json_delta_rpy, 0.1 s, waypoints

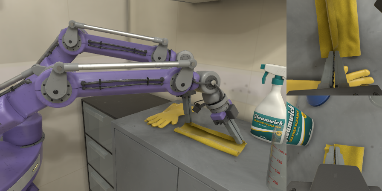R 770 45 931, 56 4 -82, -54 -73 -41, 2. L 622 185 934, 13 -18 -98, -68 -73 4, 2. Camera 485 -587 1278, -6 95 -30, 100 6 1

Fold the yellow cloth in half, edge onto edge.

{"right": {"position": {"x": -0.2, "y": 1.0, "z": -1.9}, "rotation": {"roll": 0.0, "pitch": 0.3, "yaw": 0.0}, "grip": 0.00}, "left": {"position": {"x": 0.1, "y": 1.1, "z": -1.7}, "rotation": {"roll": 1.0, "pitch": -0.1, "yaw": 0.0}, "grip": 0.00}}
